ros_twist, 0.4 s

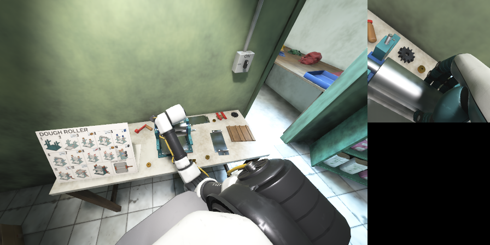R 493 -263 164, 0 0 -100, 92 -40 0, 41, tips 15 18 125, 21 74 125, 4 75 126, -12 74 122, -27 70 109. Base. Head -34 47. Camera 59 -48 720, 56 -38 -73, -56 -83 0

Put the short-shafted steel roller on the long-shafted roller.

twist: {linear: {x: 0.001, y: 0.000, z: -0.006}, angular: {x: 0.00, y: -0.01, z: 0.00}}
gripper: {position: 0.029}
thumb: {thumb_x: -0.002, thumb_y: -0.086, thumb_z: 0.025}
index: {index_x: 0.002, index_y: 0.049, index_z: 0.012}
middle: {middle_x: 0.000, middle_y: 0.031, middle_z: 0.008}
ring: {ring_x: -0.001, ring_y: 0.015, ring_z: 0.002}
little: {little_x: 0.000, little_y: 0.003, little_z: 0.000}
cmd_vel: {linear: {x: 0.000, y: 0.000}, angular: {z: 0.000}}
head: {pan: 0.00, tilt: 0.00}
